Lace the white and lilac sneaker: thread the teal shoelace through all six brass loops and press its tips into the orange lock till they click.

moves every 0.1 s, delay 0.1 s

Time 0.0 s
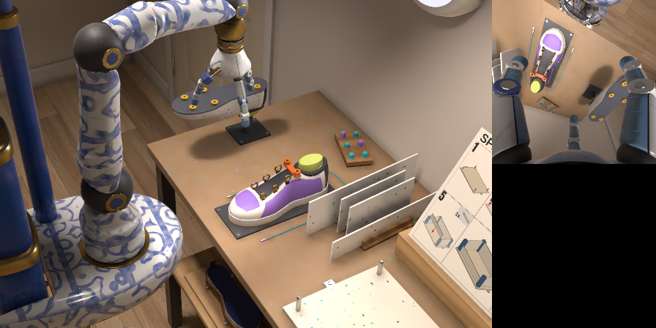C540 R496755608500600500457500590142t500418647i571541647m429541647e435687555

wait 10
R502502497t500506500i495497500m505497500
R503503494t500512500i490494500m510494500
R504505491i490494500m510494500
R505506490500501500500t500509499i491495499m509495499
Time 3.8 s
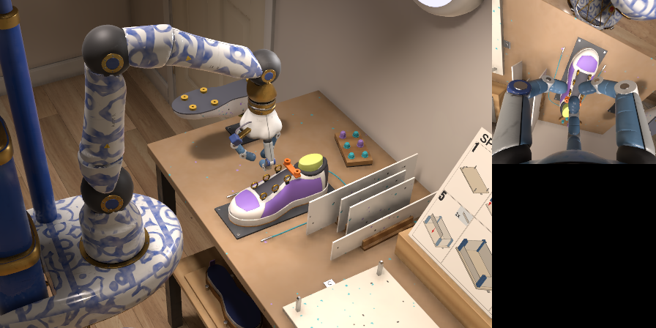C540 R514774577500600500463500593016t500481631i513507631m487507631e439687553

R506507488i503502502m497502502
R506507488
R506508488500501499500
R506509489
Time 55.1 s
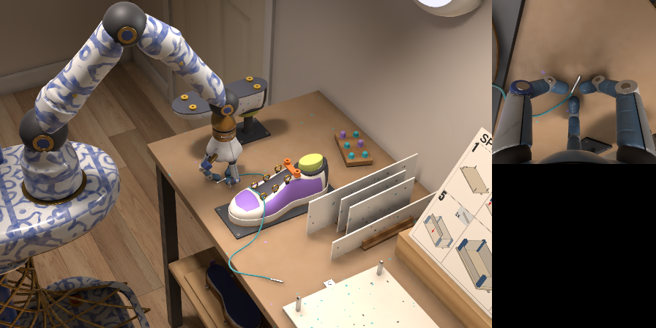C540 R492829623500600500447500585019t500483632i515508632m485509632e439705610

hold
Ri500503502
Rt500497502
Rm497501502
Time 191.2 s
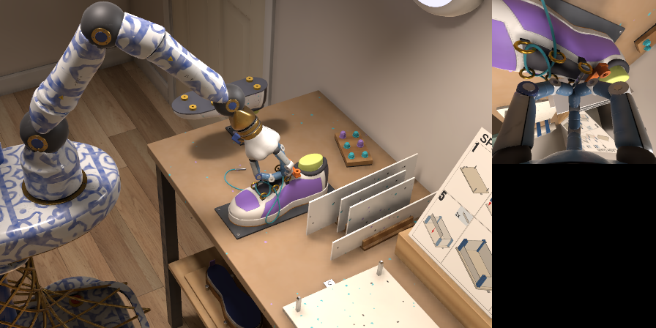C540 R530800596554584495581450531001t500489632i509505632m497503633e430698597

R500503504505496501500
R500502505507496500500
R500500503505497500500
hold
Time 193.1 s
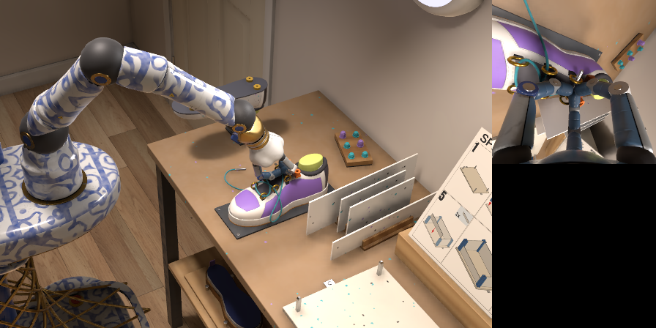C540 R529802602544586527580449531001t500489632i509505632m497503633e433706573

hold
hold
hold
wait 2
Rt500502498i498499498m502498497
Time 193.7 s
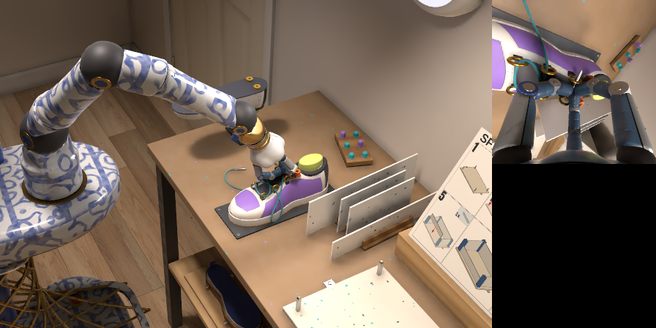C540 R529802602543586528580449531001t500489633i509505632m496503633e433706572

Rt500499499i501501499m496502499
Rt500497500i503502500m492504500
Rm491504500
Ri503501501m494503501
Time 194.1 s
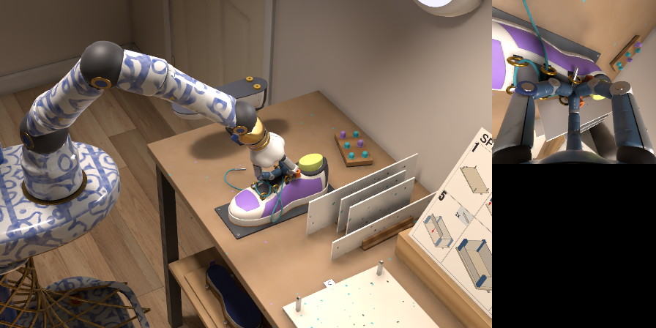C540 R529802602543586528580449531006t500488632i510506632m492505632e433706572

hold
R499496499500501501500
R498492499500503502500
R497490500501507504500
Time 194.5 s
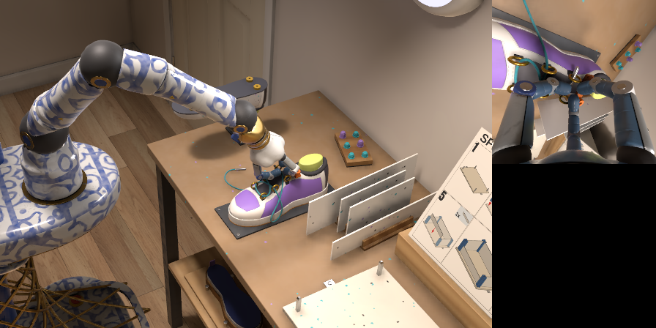C540 R529801601543586528581450530012t500486632i512507632m488507633e433706572

R497489501502513508500
R498490502503520512500
R498490503503526515500e506495525
R497491504502531516500e508497527
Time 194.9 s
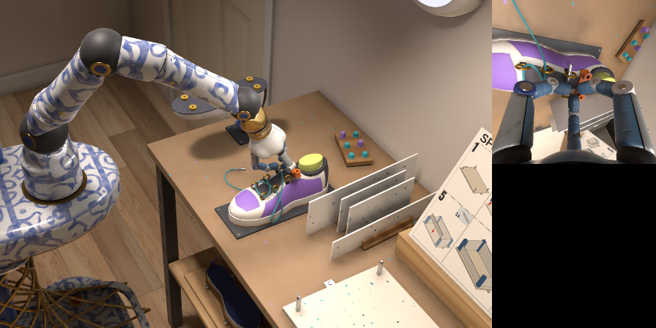C540 R528797602537590522592461509012t500486632i512507632m488507633e432703578

R497492504501534516500e510500528
R498492505499534515500e511502527
R498493504498532513500
R498494504498528510500
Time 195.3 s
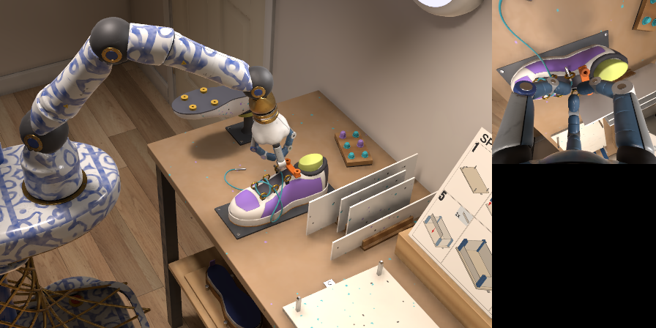C540 R526794603522597508592482465012t500486632i512507633m488507633e436703589

R498495503497522508500
R499497502498513505500
hold
R500500499
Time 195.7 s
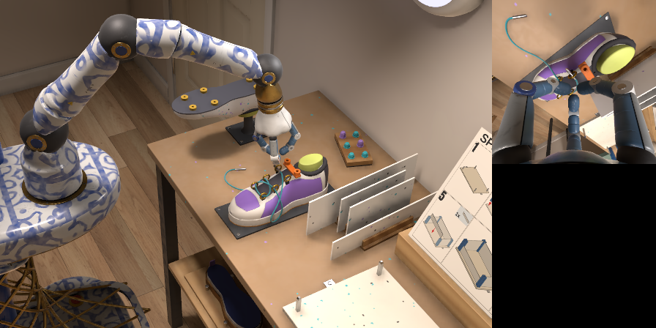C540 R525792604514599500581489442012t500486632i512507633m488507633e439705596

hold
hold
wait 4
R499502502497502494500
R497504505493503488500
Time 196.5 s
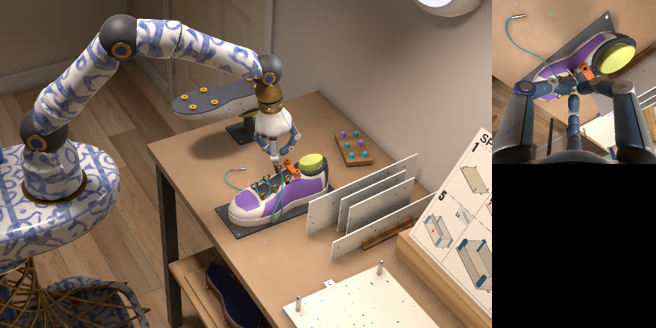C540 R525792604514599500581489442012t500486632i512507633m488507633e439705596

R494505507490504483500
R494506507489505480500
R494507508489506477500
R494508509489506477500
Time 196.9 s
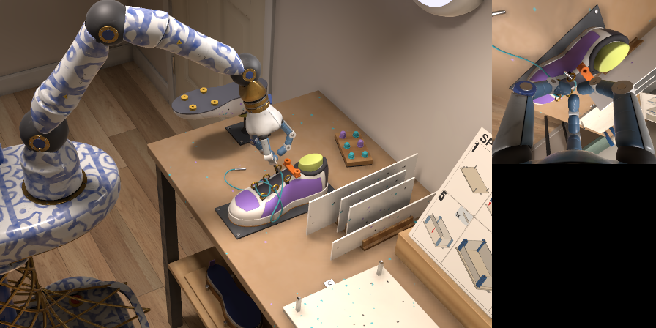C540 R524794605535593487572465440012t500486632i512507633m488507633e431699603

R495511509491504480500
R496513508493503484500
R498515505496502489500
R501515502497501493500
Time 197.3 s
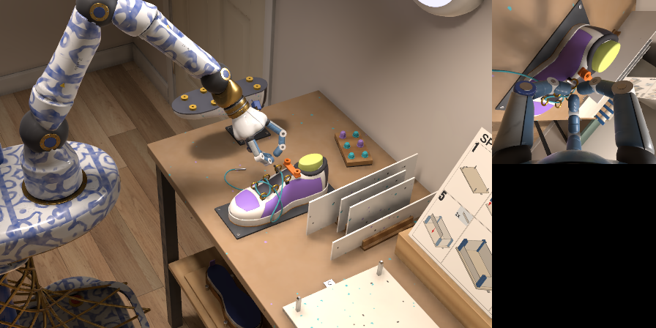C540 R523799608558577474554440442012t500486632i512507633m488507633e425697619

R503514499
R503512499e506509513
R502508498e506506506
R502506498e504505506
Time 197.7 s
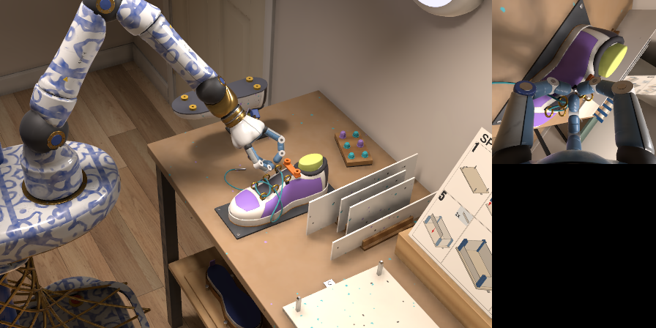C540 R524804608562573472550435443012t500486632i512507633m488507633e426702630

hold
R501501500
hold
hold
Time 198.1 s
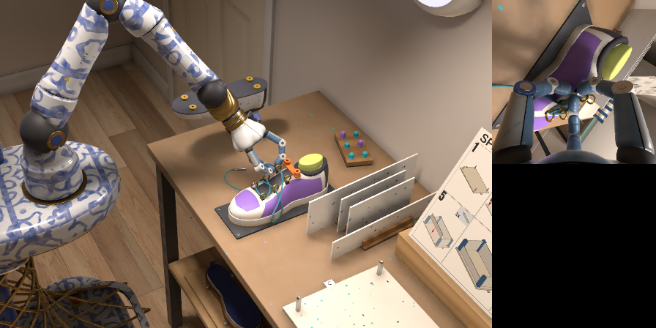C540 R524806608562573472550435443012t500486632i512507633m488507633e427703632

Rt500503500i497499500m503499500
Rt500505500i496498500m505498500
Rt500505500i495498500
Rt500505500i498499500m505497500
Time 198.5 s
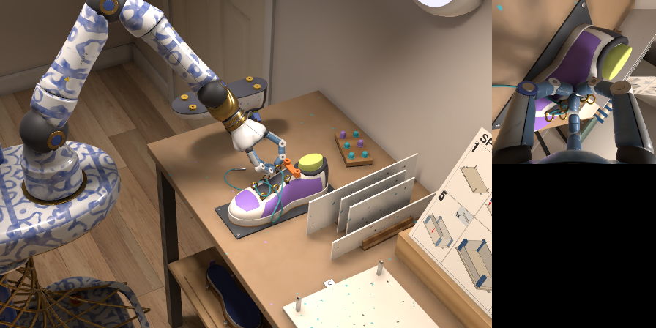C540 R524806608562573472550435443006t500490633i510506633m490506633e427703632

Rt500505500i500501499m500500499
Rt500500499i498499499m502499498
Rt500501498i494498497m505498496
Rt500503497i491495495m509495494
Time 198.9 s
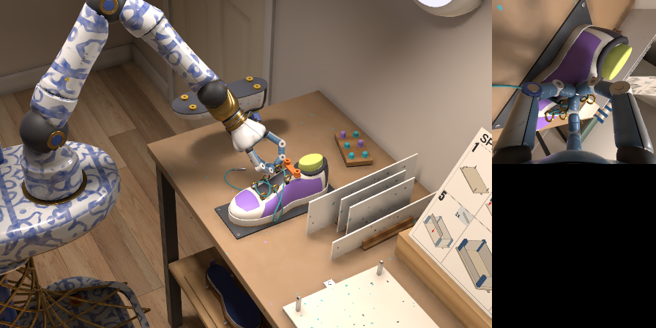C540 R524806608562573472550435443003t500493632i510505633m491505633e427703632

Rt500505496i490495492m510494492
Ri491496493m510495493
hold
Ri491497495
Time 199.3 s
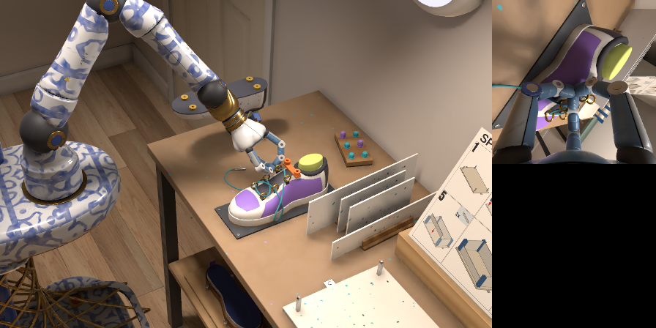C540 R524806608562573472550435443000t500494631i508503631m492503632e427703632

R500500500501500501500
R499500501505499504500
R498498502509498508500
R498495503514498512500
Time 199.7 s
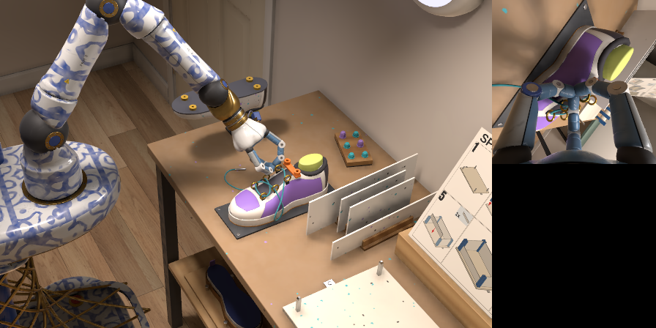C540 R524806608560576475553439441000t500494631i508503632m492504632e428702627

R497493505517498514500
R497489507521499515500
R498486510523502516500
R500482511524508517500
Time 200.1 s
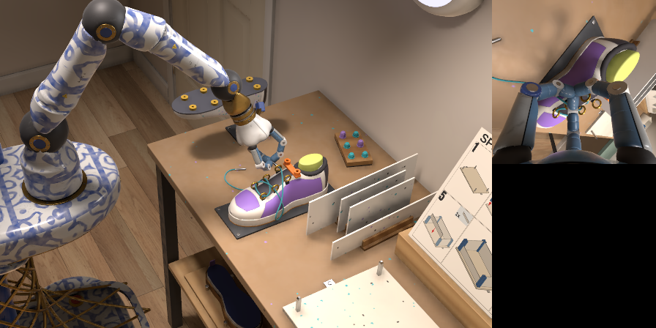C540 R522803611543590496563467430000t500494631i508503632m492503632e430698602

R500478513524513518500
R501475517524516519500
R501474522522518520500
R502474530519518521500
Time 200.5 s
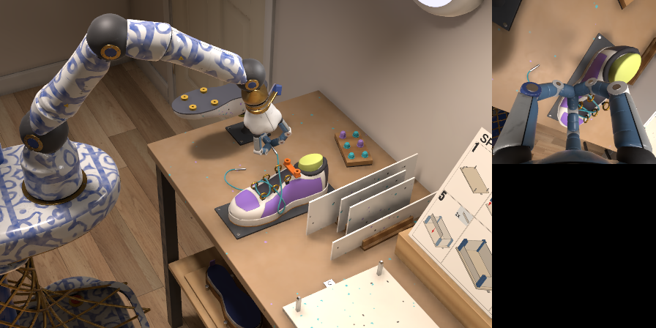C540 R522793618520596520551507414000t500494631i508503632m492503632e434702591

R501475538517517521500
R501477542514515519500i491498494m510498494
R500479542511512516500
R499482538508509512500
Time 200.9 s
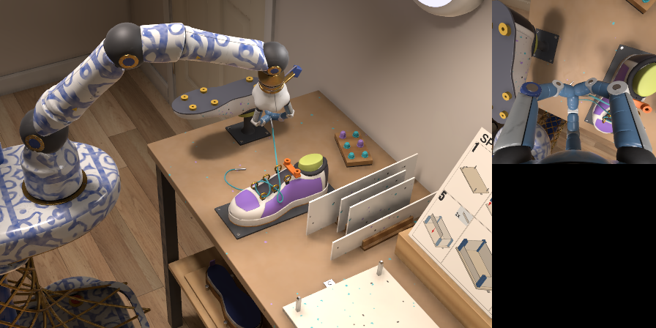C540 R521783634500593538524537410000t500494631i508503632m492503632e442708592

R499485531505506508500
R499488522
R498491516
R499495509
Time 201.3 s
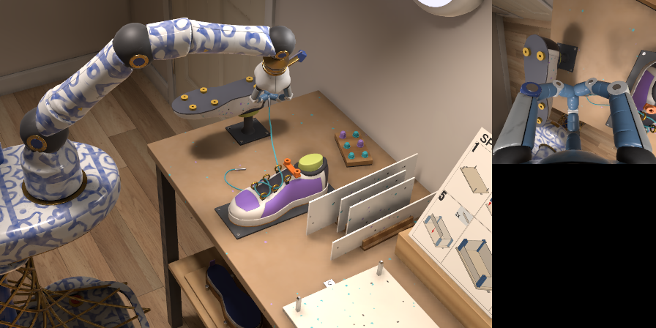C540 R520777646494590543513543411000t500494631i508503632m492503632e446710597

hold
hold
hold
hold
hold
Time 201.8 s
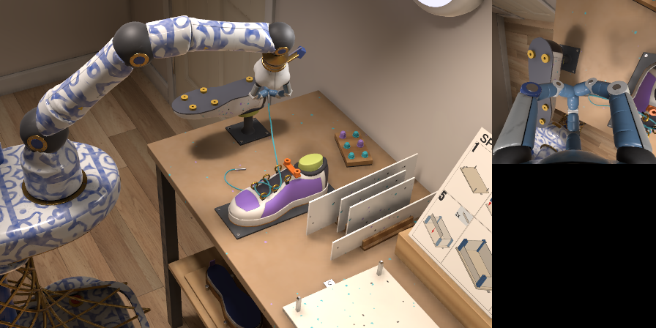C540 R520776648494590543514544411000t500494631i508503632m492503632e446710598

R502514493495503501500
R504529486490506501500
R506543481485508501500
R506550478482510501500
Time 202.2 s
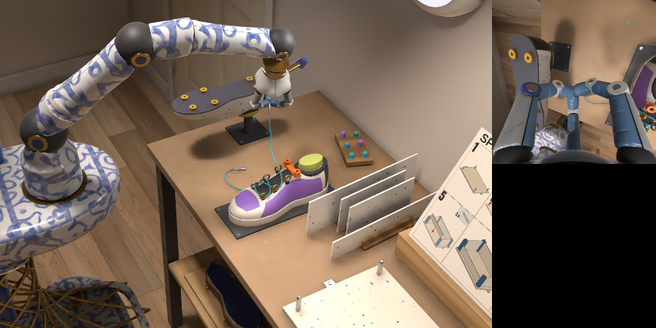C540 R521784644495594535508535407000t500494631i508503632m492503632e447711599

R507554477481511500500
R507555478481511499500e512513516
R506551485483509498500e512515517
R504546495487507498500i490499495
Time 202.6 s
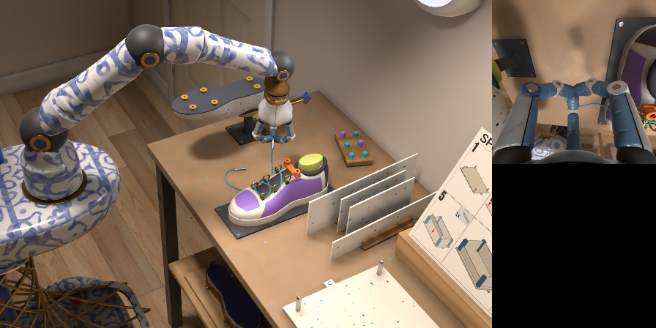C540 R524807634498599510493510401000t500494631i508503632m492503632e451716605

R502539507492504499500
R500533515496502499500
R500525519
R499518519
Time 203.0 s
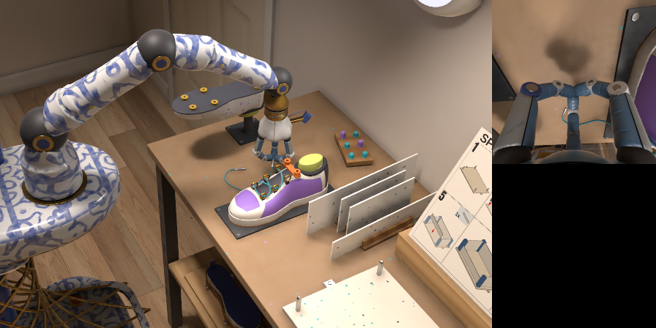C540 R525823637500600500488500401000t500494631i508503632m492503632e456723612

R499512516
R500507512t500503498i493499496m508498496
R500503507t500501499i497500499m503499499
Rt500499500i501500500m499500500
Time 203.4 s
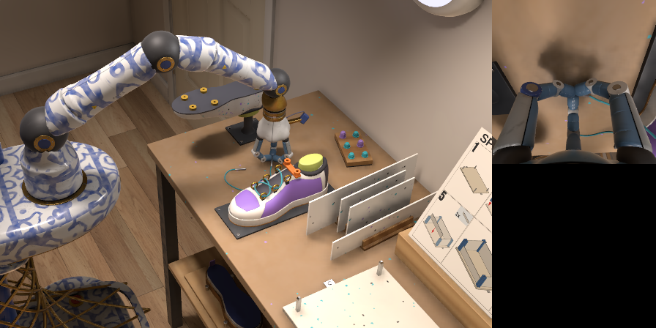C540 R525827643500600500488500401000t500494631i508503632m492503632e457726616

R500500500500500500500t500498500i501501500m499501500
Rt500498500i501501499m499501499
Rt500497500i502502499m498501499
Rt500494500i505503499m496503499
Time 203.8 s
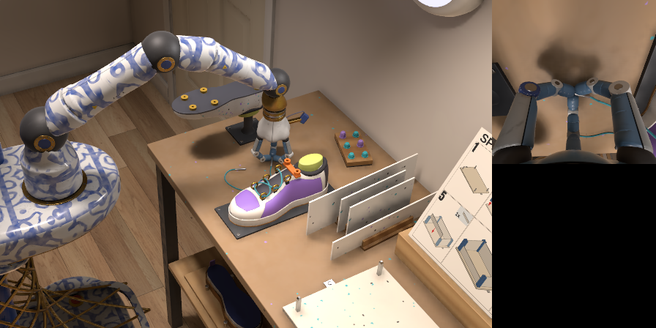C540 R525828643500600500488500401004t500492631i510504632m490504633e457727617

Rt500491501i507505500m493505500
Ri505504501m495504500
Rt500495501i502502501m498503501
Ri500501501
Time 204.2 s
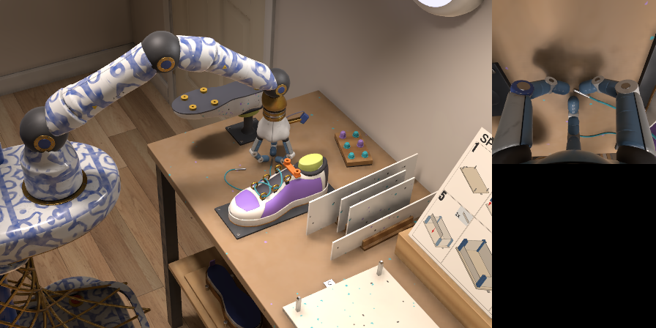C540 R525828643500600500488500401019t500483632i516508632m484508632e457727617

hold
hold
R495489498500504500500
R489479496500509500500
R480475493500517500500
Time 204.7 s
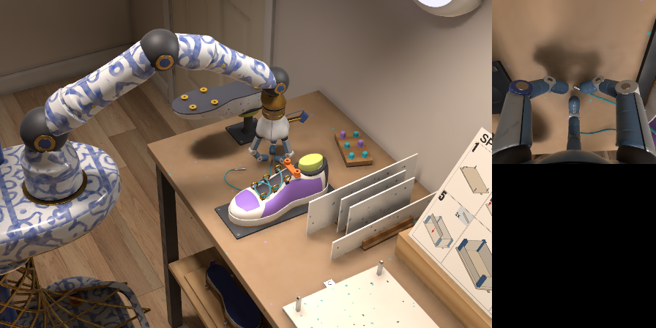C540 R523825643501600500485500401020t500482632i516509633m485509633e456725617

R472479489500525500500
R464487486500532501500
R459495485500536501500e473471497
R462500486500534501500
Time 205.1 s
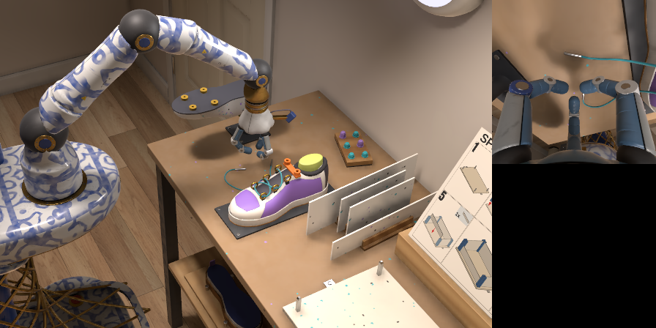C540 R511818637501600500449500414020t500482632i516509633m485509633e446713616

R468501488500528501500
R482501493500516501500
hold
R499500499
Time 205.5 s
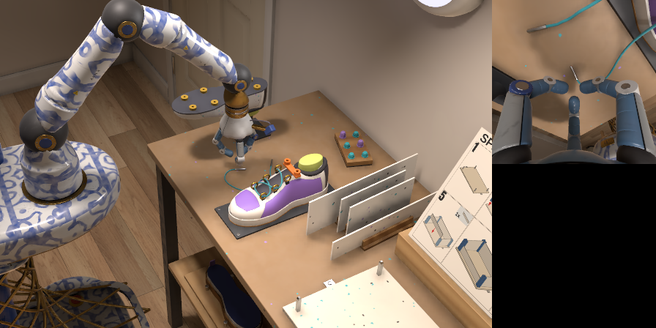C540 R500818633501600500424501436020t500482632i516509633m485509633e438705615

R500500500500500500500
hold
hold
hold
hold
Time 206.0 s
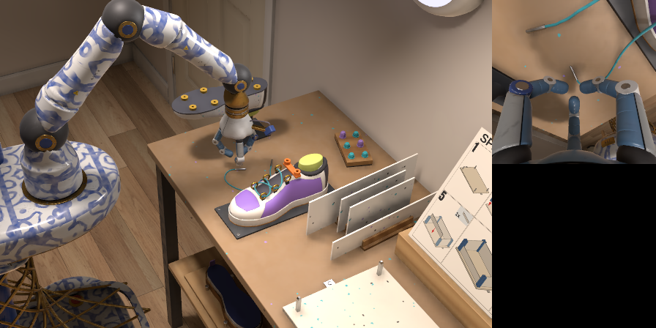C540 R500818633501600500423501436020t500482632i516509633m485509633e438705615

hold
R499508500500499500500
R498516500
R498520500500499501500
R499519500500498500500
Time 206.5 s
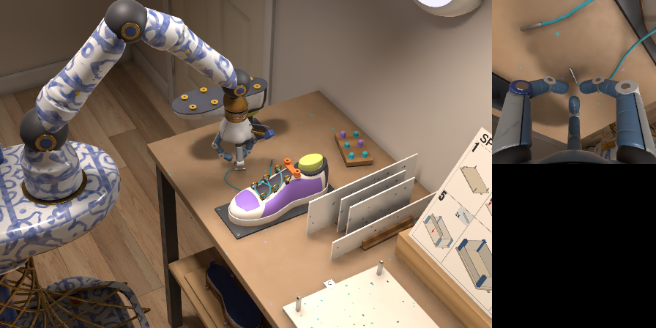C540 R500822633500600500424500435020t500482632i516509633m485509633e439706615

R499516499
R499512500
R499509500
R500507500
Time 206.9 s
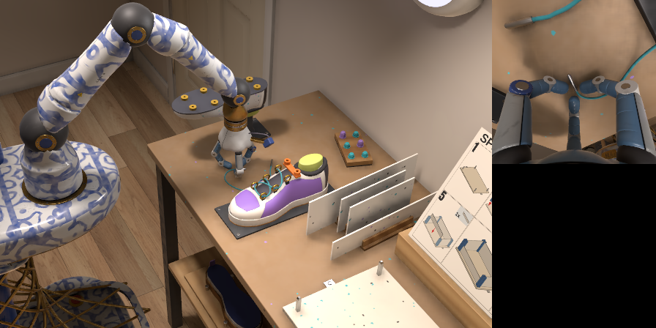C540 R499829633500600500425500434020t500482632i516509633m485509633e443709616

hold
Rm499500501
hold
Rt500499501
hold
R500503500i501500502m499500502
Rt500502501i499499501m501499501
R500502500t500504501i497498501m503498501
Ri496498501
Rt500504501i496498501m504498501
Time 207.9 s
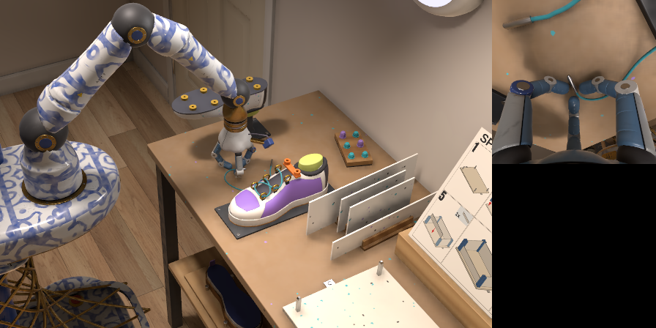C540 R500829633501600500425501434017t500484632i514508632m486508632e443709616

Rt500504500i496498500m504498500
Rt500504500i496498500
Rt500504500i496498500m504498500
Rt500499501i501500501
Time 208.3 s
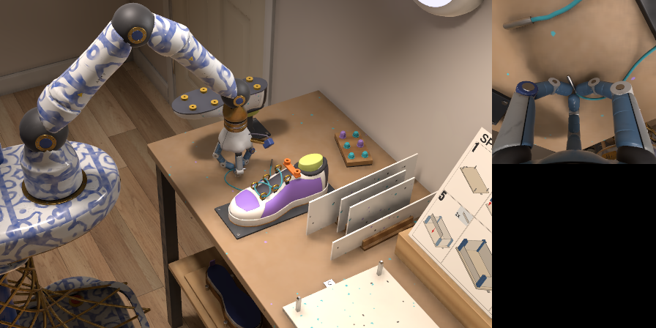C540 R500829633501600500425501434007t500489632i510506632m490506632e443709616

Rt500498500m504498500
Rm504498500
R500503500m504498500
Rm504498500
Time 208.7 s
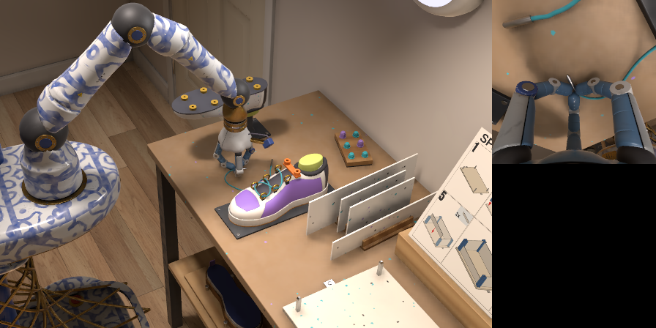C540 R499829633501600500425501434006t500488632i510505632m492505632e443709616

Rm504498501
hold
Rm500500501
Rt500503498i495498497m503498497
